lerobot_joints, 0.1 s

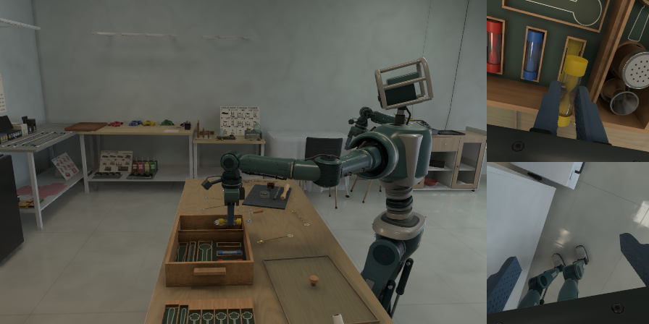R joints 100 89 -82 120 -82 92 -136, 372 -376 1164, 21 11 -97, -19 -97 -15, 110. L joints 69 91 -67 66 -90 92 20, 328 686 1083, 1 0 -100, 71 -70 1, 17. Torso joints 500. Base. Camera -415 1499 1577, 63 -74 -25, -76 -65 2
{"right_j1.pos": 100.1, "right_j2.pos": 88.9, "right_j3.pos": -82.1, "right_j4.pos": 120.3, "right_j5.pos": -81.7, "right_j6.pos": 91.7, "right_j7.pos": -135.9, "right_grip.pos": 100, "left_j1.pos": 69.4, "left_j2.pos": 91.2, "left_j3.pos": -66.9, "left_j4.pos": 65.7, "left_j5.pos": -90.4, "left_j6.pos": 91.9, "left_j7.pos": 20.1, "left_grip.pos": 15, "t1.pos": 500.5, "forward.pos": 0.0, "left.pos": 0.0, "turn_left.pos": 0.0}

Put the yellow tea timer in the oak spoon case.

{"right_j1.pos": 100.1, "right_j2.pos": 88.9, "right_j3.pos": -82.1, "right_j4.pos": 120.3, "right_j5.pos": -81.7, "right_j6.pos": 91.8, "right_j7.pos": -135.8, "right_grip.pos": 100, "left_j1.pos": 67.1, "left_j2.pos": 90.6, "left_j3.pos": -68.8, "left_j4.pos": 65.3, "left_j5.pos": -88.8, "left_j6.pos": 88.1, "left_j7.pos": 20.1, "left_grip.pos": 10, "t1.pos": 500.4, "forward.pos": 0.0, "left.pos": 0.0, "turn_left.pos": 0.0}
